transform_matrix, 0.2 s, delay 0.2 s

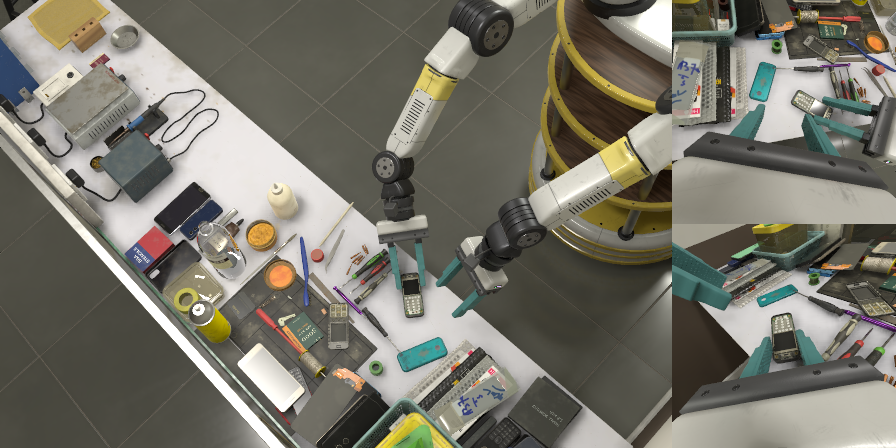R 901 -38 19, 54 67 -51, 78 -62 0, 42. L 885 71 91, 54 -21 -82, -36 -93 0, 64. Camera 1282 469 1606, -21 -41 -89, -71 68 -15
right matrix: 0.319 0.781 0.537 0.901 0.404 -0.625 0.668 -0.038 0.857 0.004 -0.515 0.019; gripper: 0.042
left matrix: 0.765 -0.358 0.536 0.885 -0.294 -0.934 -0.205 0.071 0.574 0.000 -0.819 0.091; gripper: 0.064

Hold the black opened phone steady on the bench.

right matrix: 0.302 0.807 0.507 0.896 0.418 -0.590 0.691 -0.029 0.857 0.003 -0.515 0.017; gripper: 0.032
left matrix: 0.780 -0.359 0.513 0.884 -0.299 -0.933 -0.198 0.068 0.550 0.001 -0.835 0.086
